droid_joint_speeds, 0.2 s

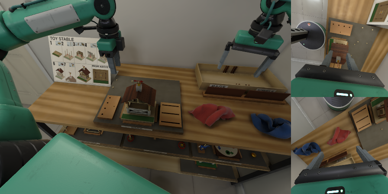R joints 108 26 -90 85 -75 99 -120, 624 -99 314, 1 0 -100, 0 100 0, 110. L joints 120 67 -98 119 109 -101 -19, 462 333 296, 0 1 -100, 95 31 1, 46. Torso joints 602. Camera 128 36 573, 62 30 -72, 44 -90 0

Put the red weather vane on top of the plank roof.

done
